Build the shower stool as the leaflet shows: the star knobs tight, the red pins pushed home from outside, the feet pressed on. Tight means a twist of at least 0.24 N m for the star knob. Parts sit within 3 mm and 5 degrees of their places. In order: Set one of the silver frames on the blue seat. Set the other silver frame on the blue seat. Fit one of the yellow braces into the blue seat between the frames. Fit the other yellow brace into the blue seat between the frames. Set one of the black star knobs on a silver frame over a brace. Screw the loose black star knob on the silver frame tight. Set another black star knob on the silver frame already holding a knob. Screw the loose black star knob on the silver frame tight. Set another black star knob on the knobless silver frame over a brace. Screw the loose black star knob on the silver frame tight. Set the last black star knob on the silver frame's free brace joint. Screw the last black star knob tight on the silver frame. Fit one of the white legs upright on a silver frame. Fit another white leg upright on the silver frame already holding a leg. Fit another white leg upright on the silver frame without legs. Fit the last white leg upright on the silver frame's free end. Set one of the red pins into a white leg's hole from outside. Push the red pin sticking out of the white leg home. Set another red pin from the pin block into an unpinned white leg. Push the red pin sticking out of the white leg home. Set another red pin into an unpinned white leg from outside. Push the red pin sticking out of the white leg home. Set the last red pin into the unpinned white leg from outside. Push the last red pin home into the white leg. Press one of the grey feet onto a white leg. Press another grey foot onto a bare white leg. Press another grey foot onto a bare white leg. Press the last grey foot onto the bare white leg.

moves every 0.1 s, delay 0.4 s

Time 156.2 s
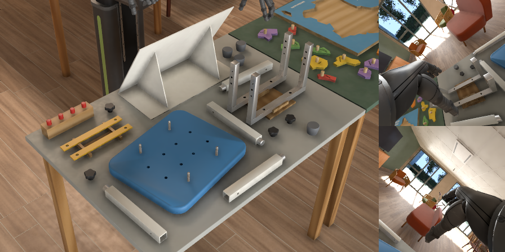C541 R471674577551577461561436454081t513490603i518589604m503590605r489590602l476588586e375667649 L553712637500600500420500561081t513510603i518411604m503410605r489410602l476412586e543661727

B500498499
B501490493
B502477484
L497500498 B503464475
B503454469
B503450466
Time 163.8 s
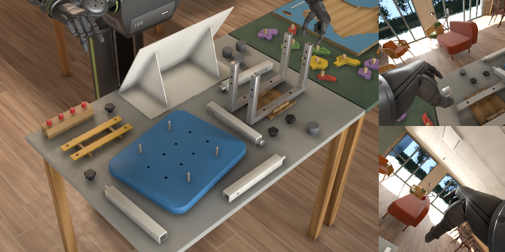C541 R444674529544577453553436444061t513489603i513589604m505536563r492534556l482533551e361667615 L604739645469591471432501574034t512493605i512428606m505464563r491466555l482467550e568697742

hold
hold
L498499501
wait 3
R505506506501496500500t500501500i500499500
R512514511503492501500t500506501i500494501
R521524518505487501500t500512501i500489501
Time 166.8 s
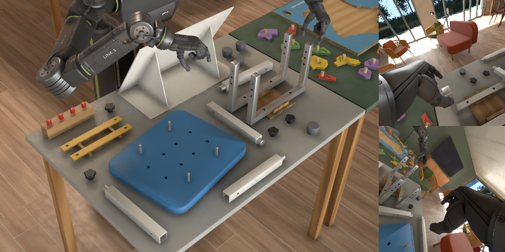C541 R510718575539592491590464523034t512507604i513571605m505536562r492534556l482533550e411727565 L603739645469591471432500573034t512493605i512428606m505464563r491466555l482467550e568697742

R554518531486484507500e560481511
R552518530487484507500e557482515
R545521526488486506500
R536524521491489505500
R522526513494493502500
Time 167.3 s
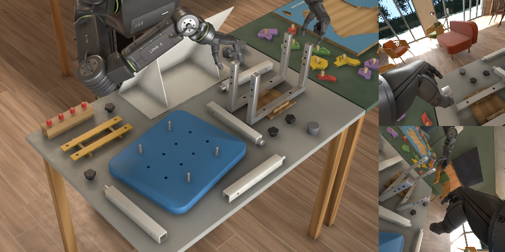C541 R534726588532592479584483551034t512507604i513571605m505536562r492534556l482533550e439723565 L603739645469591471432500573034t512493605i512428606m505464563r491466555l482467550e568697742

R510524506
R502517502
hold
hold
hold
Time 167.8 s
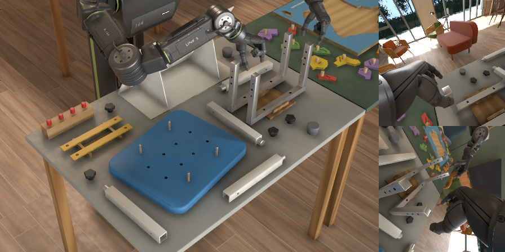C541 R553735599528591469574500567034t512507604i513571605m505536562r492534556l482533550e458718572 L604739645469591471432500573034t512493605i512428606m505464563r491466555l482467550e568697742

hold
hold
hold
R498499499
R497499498
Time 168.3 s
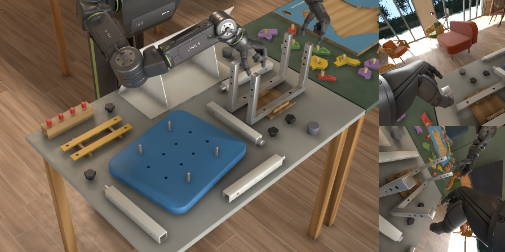C541 R554739599529590469573500568034t512507604i513571605m505536562r492534556l482533550e458721572 L604739645469591471432500573034t512493605i512428606m505464563r491466555l482467550e568697742

hold
hold
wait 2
R499504500t500505500i500496500 L498504500t500496500i500503500
R500508500t500506500i500495500 L498508500t500495500i500504500
R500513500t500506500i500495500 L498513499t500495500
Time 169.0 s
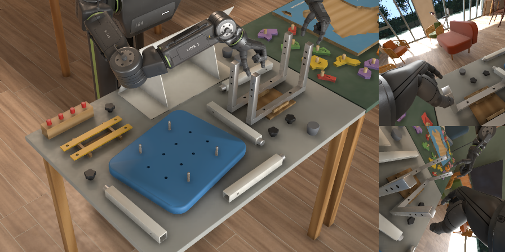C541 R553739599529591469573500568034t512507604i513571605m505536562r492534556l482533550e458721572 L604739645469591471432500573034t512493605i512428606m505464563r491466555l482467550e568697742

R500514501t500504500i500495500 L499514499t500496500i500504500
R499514501t500504500i500495500 L499514499t500496500i500505500
R499513500i500495500 L499513500500499500500t500496500i500505500
R499511500t500504500i500495500 L498511500t500496500i500506500
R499509500t500504500i500495500 L498509500t500496500i500506500
R498506500t500504500i500495500 L498506500t500496500i500506500
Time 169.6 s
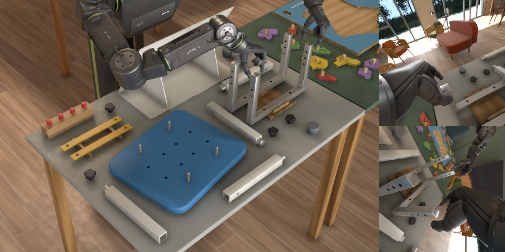C541 R554743599529591469573500568025t513513604i513566605m505536562r492534556l482533550e458723572 L603743645469591471432500574027t513488605i512433606m505464563r491466555l482467550e568698742

Rt500504500i500495500 Lt500496500i500507500
Rt500504500i500495500 Lt500495500i500507500
Rt500504500i500494500 Lt500495500i501507500
Rt500504500i500499500 Lt500495500i501507500
R499499500t500502500 Lt500494499i501508498m500500499
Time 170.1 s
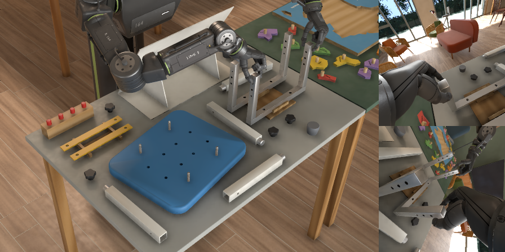C541 R554748599529591469573500568016t513519604i513558605m505536562r492534556l482533550e457725572 L603748645469591471432500573017t513482605i513441606m505464563r491466555l482467550e568699742

Rt501510497i502487496m500500499r500500499l500500499 Lt501483495i503518493m500500498r500499498l501500498
Rt502520493i504476491m500500497r500500497l500500498 Lt503472488i505526486m500500497r500500497
Rt503528488i506470485 Lt503470487i505527485m500500497l501500498
Ri506472486m500500497l501500498 Lt503469487i506529485m500500497r500500498l501500498
Rt503528488i506472486m500500497r500500498l501501498 Lm500500497r500500498
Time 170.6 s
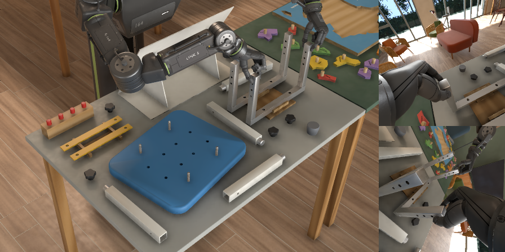C541 R554748598529591469573500568011t513523605i513555606m505536562r492534556l482533550e457726572 L603748645469591471432500573010t513479605i513448606m506464562r491466555l482467550e568699742

Rr500500498 Lr500500498l500500498
Rm500500497r500500498l500500498 L498498501m500500497r500500498l500500498
hold
Rm500500497r500500498l500500498 Lm500500497r500499498l500500498
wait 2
R498488500m500501498r500501498l500501499 L499487500m500499499r500499498l500499499
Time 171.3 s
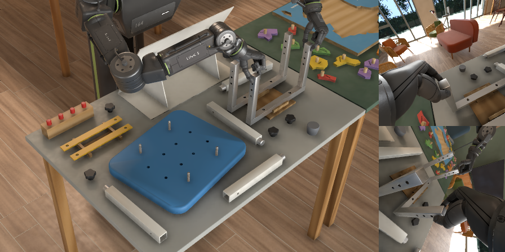C541 R554748599529591469573500568008t513524604i513552605m505537557r492534551l482533546e457726572 L603748645469591471432500573008t513477604i513449605m506463557r492466550l482467546e568699742

R498478500 L499476500
R498471501 L498470500
R498472501500500501500 L498472501
R499480500r500501499l500501499 L498480501
hold
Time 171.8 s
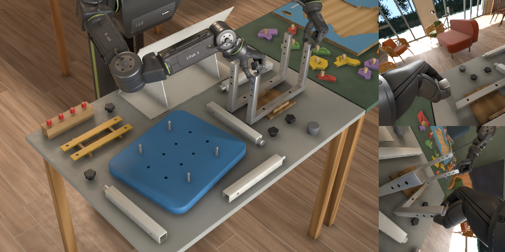C541 R554746598529591469573500568008t513524604i513552605m505537553r492534548l482534544e457725572 L603746644469591471432500573009t513477604i513449606m506463553r492465548l482466544e568699742

L499496500
hold
hold
hold
R498497500 L498496500
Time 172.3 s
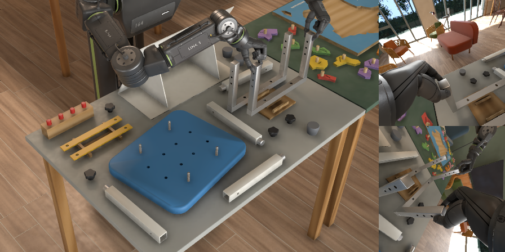C541 R554738599528591469573500568008t513524604i513552605m505538552r492535547l482535543e459720572 L603738645469591471432500573009t513477604i513449606m506462553r492465547l482466543e568697743

R498491500e500490500 L498490500e501492498
R498482500e500481500 L498481500e501482498
R498473501e500472500 L498473501e501473498
R498467501e501469500 L498467501e501470498
R498464501e502468500 L498464501e501469497
R498468500e502472500 L499468500e501472497
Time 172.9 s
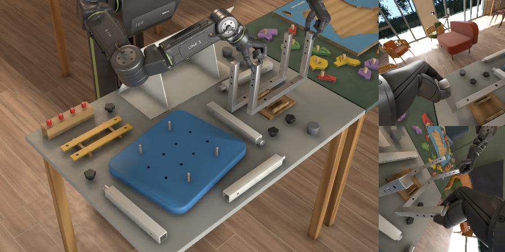C541 R554737598528591469573500568008t513524604i513552605m505538552r492535547l482535543e459720572 L603736644469591471432500573009t513477604i513449606m506462553r492465547l482466543e568697742

R498473500e501476500 L499473500e501475497
R499478500e501479501 L499477500e501478497
R499479500e500479501 L498479500e501478498
R498484500e499482501 L498484501e501479498
Le501488499
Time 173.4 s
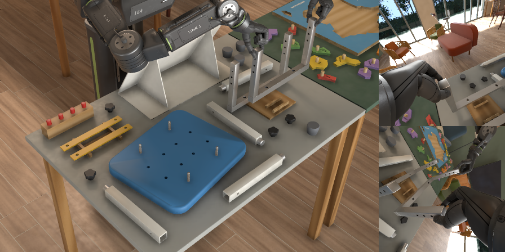C541 R554723599528591469573500568008t513524604i513552605m505538552r492535547l482535543e459707572 L603723645469591471432500573009t513477604i513449606m506462553r492465547l482466543e568685743

hold
hold
L499498500
hold
hold
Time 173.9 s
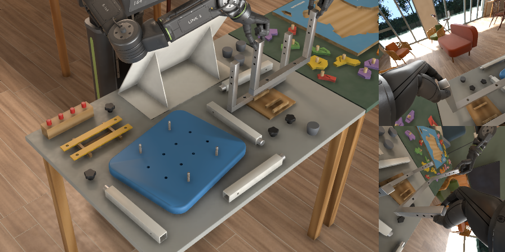C541 R554717599528591469573500568008t513524604i513552605m505538552r492535547l482535543e459699572 L603717645469591471432500573009t513477604i513449606m506462553r492465547l482466543e568676743

R498489500 L498488500
R496480497 L495480497
R486478485 L486477485
R474482471 L474481471
R465488458500499500500e465496484 L464487460e507481472
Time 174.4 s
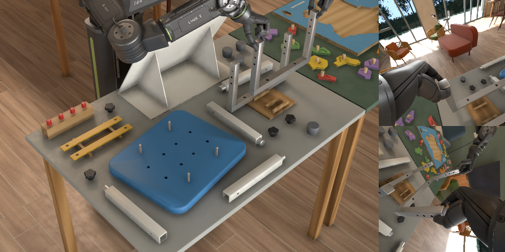C541 R554717599528591469573500568008t513524604i513552605m505538552r492535547l482535543e459699572 L603717645469591471432500573009t513477604i513449606m506462553r492465547l482466543e568677743

R462493452500498500500e458491482 L459492455500499500500e507479468
R461496450500497500500e457491484 L457495455500498500500e506479466
R462498451e459495488 L457497456500497500500e505481462
R462498450499497500500e462500491 L457498456500497500500e503479460
R462499450499497500500e466503494 L456499456499497500500
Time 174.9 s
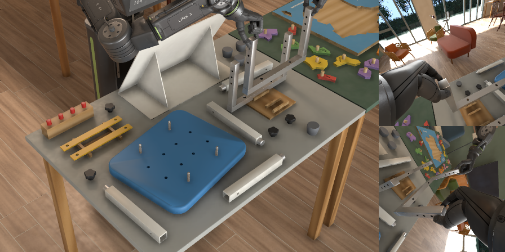C541 R546710589529591469573500568008t513524604i513552605m506538552r492535547l482535543e453696569 L595710635469591471432500573009t513477604i513449606m506462553r492465547l482466543e569673738

R462499449500496500500e467503496 L456499456499497500500
R463499449500496500500e471495496 L456499456500496500500
R463499450500496500500e472491497 L456499456500496499500
R463499450499497500500e473488498 L456498456500496499500
R463499450500497500500e477486499 L456498456499496500500t505470487m500500499r500499500l500499499
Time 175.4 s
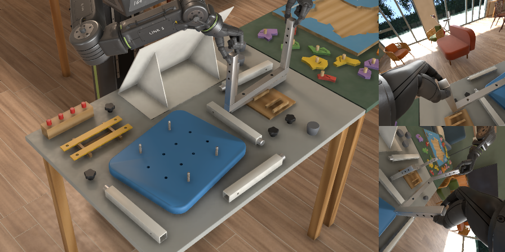C541 R531709567531590470570500572008t513524604i513552605m505538552r492535547l482535543e435695563 L578709615471591470428500570009t513477604i513449606m506462553r492465547l482466543e571664723

R463499450500497500500e480485500 L457498456499497500500
R463499451500497500500e486486500 L457499456499497500500
R464499452e489484500 L458499457499497500500
R465502455499498500500e493484500 L460502459e485496465
R468505459499498500500e497485501 L463506463499498500500
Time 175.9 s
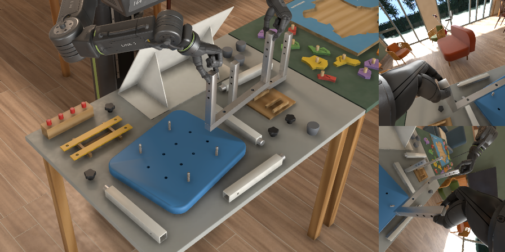C541 R515710545532590472566500575009t513524604i513552605m506538552r492535547l482535543e422691562 L560709596473591469425500566009t513477604i513449606m506462553r492464547l481465543e569656701

R472511466e502491499 L469512468
R478516472e502495501 L475517473500498500500
R483521479e505501499 L482521480
R487523485e504505499 L486523486
R490524490 L490524490
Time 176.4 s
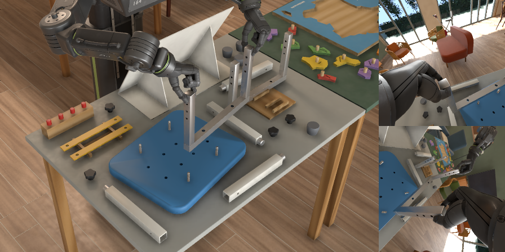C541 R501711525534590474563499578009t513524604i513552605m506538552r492535547l482535543e417685562 L543710577474591467422501563009t514477604i513449606m506462552r492464547l481465542e561654679

R492524493 L492524493
R493525494 L493525494
R494524494 L493525494
R495523495 L494524495
R495520496 L495520496
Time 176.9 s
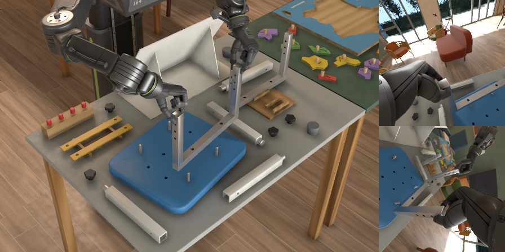C541 R494721516534590474562499578009t513524604i513552605m506538552r492535547l482535543e417685562 L537720569475591467422500562009t513477604i513449606m506462552r492464547l481465542e556658667

R497513498 L497513498
hold
R499500502
hold
hold
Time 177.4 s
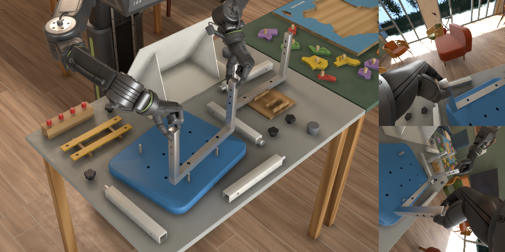C541 R492731513534590473562499578009t513524604i513552605m506538552r492535547l482535543e418690562 L534730566474591467422501562009t513477604i513449606m506462552r492464547l481465542e554665662

R500498502500499500500
hold
hold
hold
hold
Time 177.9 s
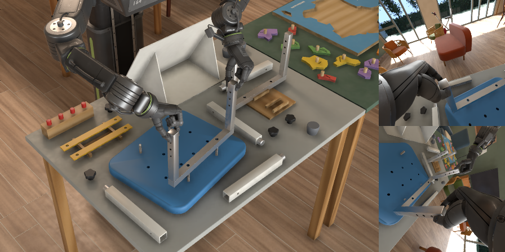C541 R492732512534590473562500578009t513524604i513552605m506538552r492535547l482535543e418691562 L534731565475591467422501562009t514477604i513449606m506462552r492464547l481465542e554666661

hold
R501498504 L501499502
L501500503
hold
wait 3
R500501503 L500501502
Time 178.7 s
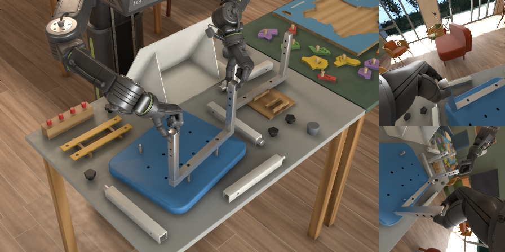C541 R492732513534590474562499579009t513524604i513552605m506538552r492535547l482535543e418691562 L534731566475591467422501562009t513477604i513449606m506462552r492464547l481465542e554666661

R500502503499500500500 L500504502499500499500
R500504503 L500506503
R500504503t502528488r499501500 L499506503
R500505503499500499500 L499506503e502510499
R500505503 L500506502e503512500
R500506502 L500506502e503513499
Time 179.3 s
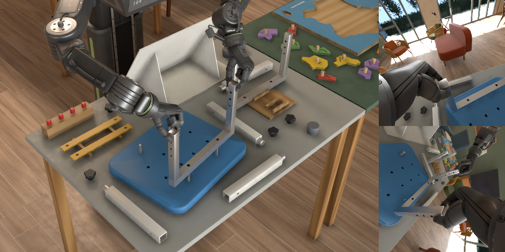C541 R492732513534590474562500579009t513524604i513552605m506538552r492535547l482535543e418691562 L534732566475591467422501562009t513477604i513449606m506462552r492464547l481465542e554667662

R500506502 L500506501t503470487
R500506502 L500506501
R500506502 L500506501
R500505502 L500506502
R500505502 L499507502
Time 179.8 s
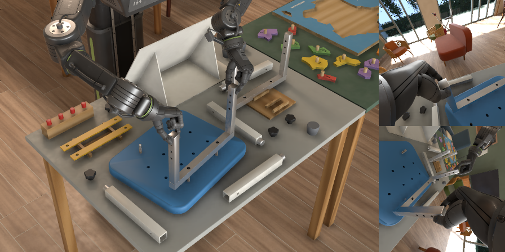C541 R492735513535590473562500579009t513524604i513552605m506538552r491536547l482535543e417692562 L534735566475591466422502562009t513477604i513449606m506462552r492464547l481465542e556670662

R500505502 L500507502
R500506502 L500506502
R500506502 L500506502
R499506502 L500506502
R499506502 L500506501
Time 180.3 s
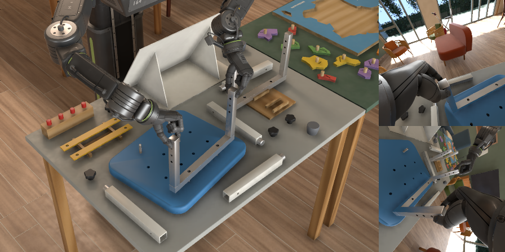C541 R492738513535590473562500579009t513524604i513552605m506538552r491536547l482535543e418694562 L534738566475591466422502562009t513477604i513449606m506462552r492464547l481465542e556673661

R499506502 L500506501
R500504502 L500504502
L500502502
hold
hold
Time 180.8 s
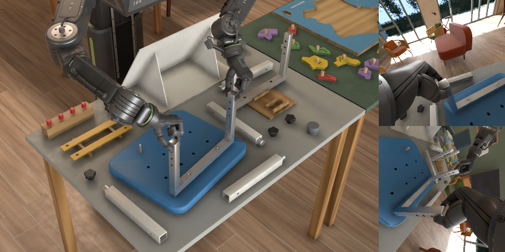C541 R492741513535590473562500579008t513524604i513552605m506538552r491536547l482535543e418695562 L534741566475591466422502562009t513477604i513449606m506462552r492464547l481465542e556675661

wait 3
R500500502
hold
hold
Rt501519493i503481493 Lt502480493i504520492
Rt500505499i501495499 Lt501495499i501505499
Rt500499500i500501500 Lt500501500i500499500
Rt500499500i500501500 Lt500501500i499499500
Rt500499500i500502500 Lt500502500i499499500
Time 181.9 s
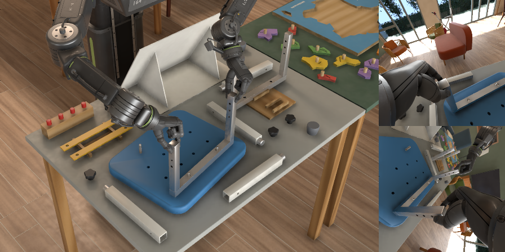C541 R492743513535590473562500579009t512524604i513553605m506538552r491536547l482535543e418696562 L534743566475591466422502562009t513477604i514448606m506462552r492464547l481465542e556676660

Rt500498500i500502500 Lt500502500i500498500
Rt501494500i500507500m500500502r500500501l500500501 Lt500506500i500493499m500500502r500500501l500500501
Rt501492500i500508500m500499506r500500503l501498504 Lt500508500i500490499m500501506r500501504l501502504
Rt500495500m500499507r500499504l500499503 Lt500505500m500501507r500501503l500501503
Rm500499506r500498506l501498504 Lt500501500i500496500m500501506r500502505l501501505
Rm500500504l500499503 Lm499500504r500500503
